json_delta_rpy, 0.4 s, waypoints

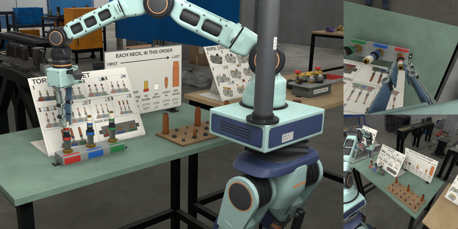R 528 431 154, 0 0 -100, -43 90 0, 19. Base. Camera -822 1045 586, 75 -60 -28, -62 -78 0

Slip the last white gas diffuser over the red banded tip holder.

{"arm": {"position": {"x": 0.0, "y": 0.0, "z": 0.2}, "grip": 0.25}, "base": {"forward": 0.0, "left": 0.1, "turn_left": 0.0}}
